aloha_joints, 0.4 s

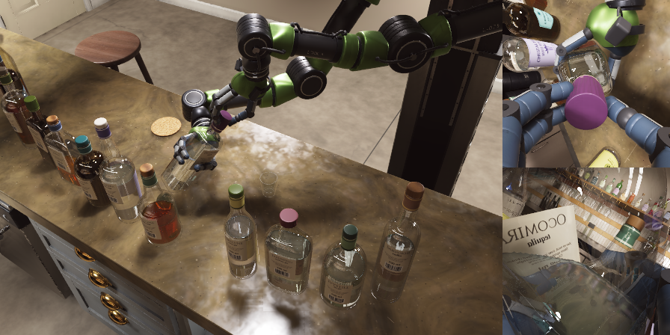R joints 41 25 68 75 -96 -33, 677 -439 152, 92 37 15, 22 -78 58, 24, tips 0 -20 141, 12 21 143, -12 22 143. L joints -49 71 35 8 -108 10, 587 -389 255, 39 -47 -79, -65 47 -60, 24, tips 0 22 144, 12 -20 146, -12 -19 146. Torso joints 686. Camera 1288 189 959, -58 -42 -70, -55 83 -4
[-0.858, 1.233, 0.618, 0.133, -1.880, 0.173, 0.19, 0.000, 0.022, 0.144, 0.012, -0.020, 0.146, -0.012, -0.019, 0.146, 0.718, 0.436, 1.181, 1.315, -1.679, -0.582, 0.19, 0.000, -0.020, 0.141, 0.012, 0.021, 0.143, -0.012, 0.022, 0.143, 0.686]

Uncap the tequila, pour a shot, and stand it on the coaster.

[-0.780, 1.060, 0.902, 0.663, -1.691, 0.999, 0.08, 0.000, -0.010, 0.128, 0.012, 0.006, 0.134, -0.012, 0.007, 0.134, 0.719, 0.432, 1.202, 1.299, -1.677, -0.585, 0.07, 0.000, 0.001, 0.134, 0.012, 0.002, 0.137, -0.012, 0.003, 0.137, 0.687]
